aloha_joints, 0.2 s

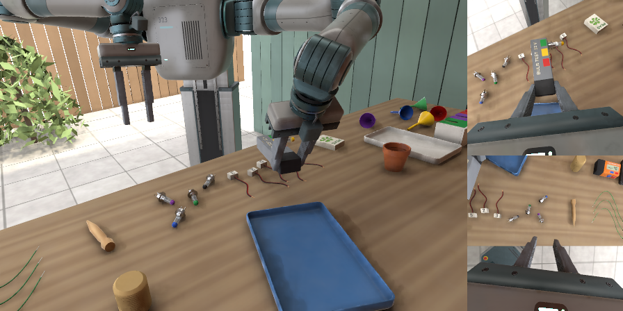R joints 101 10 -94 99 -91 82 47, 589 72 194, 20 7 -98, 68 -73 9, 44. L joints 93 50 -105 67 118 -100 46, 593 420 106, -43 -25 -87, -49 87 0, 48. Torso joints 692. Camera 1232 487 416, -87 -26 -41, -26 96 -6
[1.625, 0.864, -1.835, 1.171, 2.062, -1.740, 0.795, 0.37, 1.767, 0.178, -1.648, 1.736, -1.594, 1.425, 0.813, 0.34, 0.692]

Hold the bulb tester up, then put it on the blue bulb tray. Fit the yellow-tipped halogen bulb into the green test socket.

[1.638, 0.804, -1.870, 1.131, 2.010, -1.791, 0.598, 0.29, 1.767, 0.178, -1.643, 1.736, -1.593, 1.429, 0.813, 0.34, 0.690]
